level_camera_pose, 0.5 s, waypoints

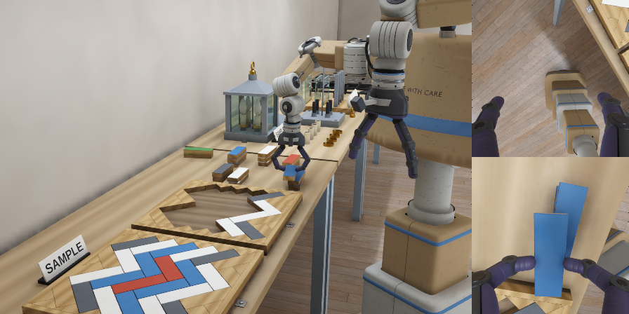R 186 576 1683, 0 100 0, 98 0 -19, 33, tips 0 -26 130, 0 23 131. L 285 308 957, 0 100 0, -57 0 82, 126, tips 0 75 146, 0 -74 147. Base. Camera 638, 0 30 96, 100 1 0
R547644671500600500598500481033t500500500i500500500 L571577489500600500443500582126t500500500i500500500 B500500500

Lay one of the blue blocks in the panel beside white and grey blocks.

R528644644500600500599500511018t500509497i500487495
